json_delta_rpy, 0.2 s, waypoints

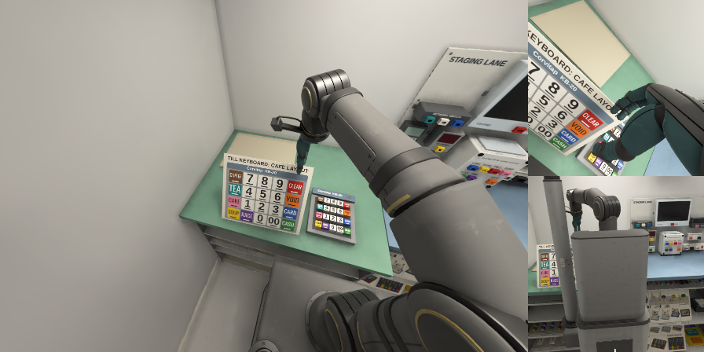R 360 169 288, -33 1 -94, 94 0 -33, 46, tips 13 10 104, 18 68 105, 3 68 105. Base. Camera 13 178 638, 62 17 -77, 26 -97 0

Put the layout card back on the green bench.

{"arm": {"position": {"x": -8.2, "y": -10.4, "z": -0.2}, "rotation": {"roll": -0.1, "pitch": -0.8, "yaw": 0.0}, "thumb": {"thumb_x": 0.1, "thumb_y": -0.7, "thumb_z": -0.1}, "index": {"index_x": 0.0, "index_y": 0.1, "index_z": 0.0}, "middle": {"middle_x": 0.0, "middle_y": 0.1, "middle_z": 0.0}}}
